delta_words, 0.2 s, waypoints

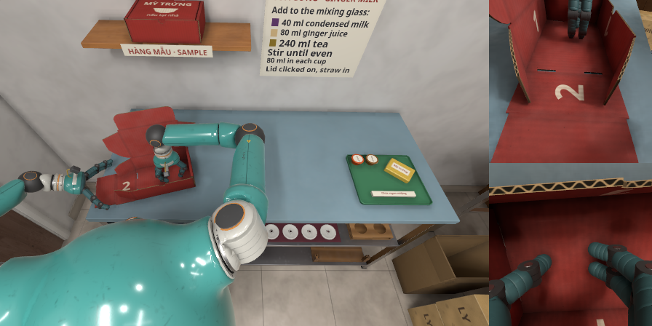R -268 813 535, -1 100 1, -96 0 -27, 38, tips 0 -29 146, 12 26 147, -12 26 147. L -485 795 484, 87 43 24, 28 -1 -96, 126, tips 0 102 126, 12 -101 129, -12 -103 128. Base. Camera 833, 2 80 60, 100 -2 0

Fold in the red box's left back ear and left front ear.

R right 1 down 12 tipaway 0 open 1t500502500i500504501m500501500 L right 20 down 10 away 6 tipaway 0t500500499i500499499m500500500 B500500500
